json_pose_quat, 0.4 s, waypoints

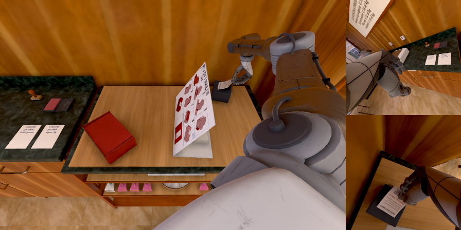R 504 -815 149, 39 29 -87, -70 -52 -49, 0, tips 17 43 133, 24 56 135, 6 55 134, -11 52 131. L 562 450 401, 21 2 -98, -97 -9 -21, 50, tips 13 -18 134, 25 -84 135, 7 -84 135, -11 -84 131. Base. Head -38 49. Camera 116 -49 724, 52 -40 -76, -61 -79 0
{"right": {"position": [0.504, -0.815, 0.149], "rotation": [0.224, -0.864, 0.436, -0.115], "gripper": 0.000, "thumb": [0.017, 0.043, 0.133], "index": [0.024, 0.056, 0.135], "middle": [0.006, 0.055, 0.134], "ring": [-0.011, 0.052, 0.131]}, "left": {"position": [0.562, 0.450, 0.401], "rotation": [0.078, -0.733, 0.671, -0.073], "gripper": 0.050, "thumb": [0.013, -0.018, 0.134], "index": [0.025, -0.084, 0.135], "middle": [0.007, -0.084, 0.135], "ring": [-0.011, -0.084, 0.131]}, "base": [0.000, 0.000, 0.000], "head": [-0.658, 0.854]}

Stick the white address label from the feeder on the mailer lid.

{"right": {"position": [0.525, -0.799, 0.213], "rotation": [0.273, -0.850, 0.428, -0.140], "thumb": [0.016, 0.053, 0.130], "index": [0.024, 0.051, 0.133], "middle": [0.006, 0.052, 0.133]}, "left": {"thumb": [0.013, -0.019, 0.134], "index": [0.025, -0.083, 0.136], "middle": [0.007, -0.084, 0.136], "ring": [-0.011, -0.085, 0.131]}}
